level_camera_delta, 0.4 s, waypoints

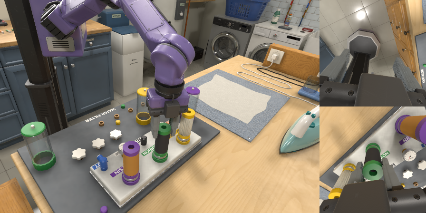R 41 363 418, 0 100 0, -97 0 -26, 39. L -61 262 1052, 0 100 0, 22 0 -98, 94. Base. Camera 509, 5 56 83, 100 -8 0

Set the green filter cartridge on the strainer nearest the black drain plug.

R500501500500500500515 L500500500
